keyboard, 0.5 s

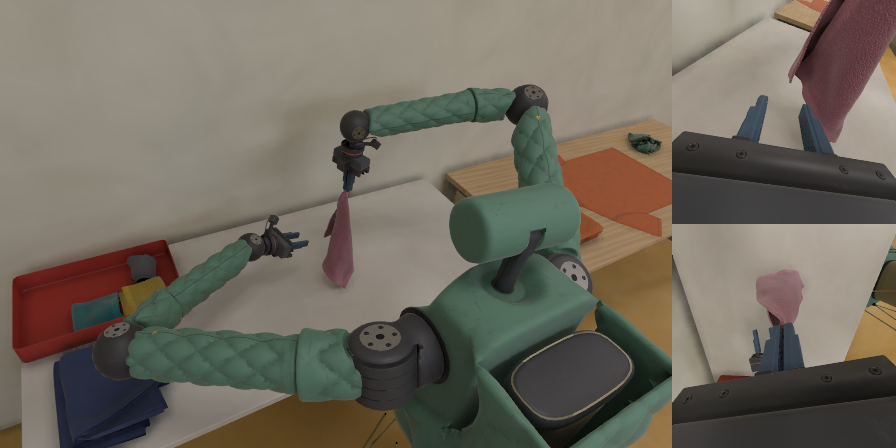R 106 795 1123, 0 100 0, 71 0 -71, 3. L -34 1022 1114, 71 34 61, 65 0 -76, 40. Base. Camera 1990, 6 65 76, 100 -9 0

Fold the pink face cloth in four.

R> w1 x3 L> d43 f9 w26 x4
